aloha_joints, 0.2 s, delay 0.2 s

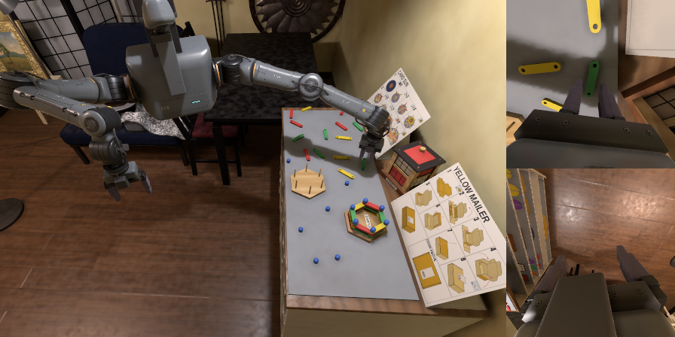R joints 132 38 -122 110 -76 29 156, 463 -223 278, 0 0 -100, 0 -100 0, 94. L joints 87 58 -135 23 -65 42 27, 401 772 56, 0 0 -100, 62 78 0, 32. Torso joints 523. Base. Camera 1121 44 1011, -65 16 -75, 28 96 -4
[1.513, 1.021, -2.357, 0.405, -1.126, 0.737, 0.472, 0.34, 2.298, 0.663, -2.123, 1.914, -1.321, 0.499, 2.727, 1.00, 0.523, 0.000, 0.000, 0.000]

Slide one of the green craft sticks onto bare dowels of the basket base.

[1.493, 1.013, -2.361, 0.394, -1.104, 0.750, 0.491, 0.34, 2.298, 0.664, -2.124, 1.914, -1.321, 0.498, 2.727, 1.00, 0.523, 0.000, 0.000, 0.000]
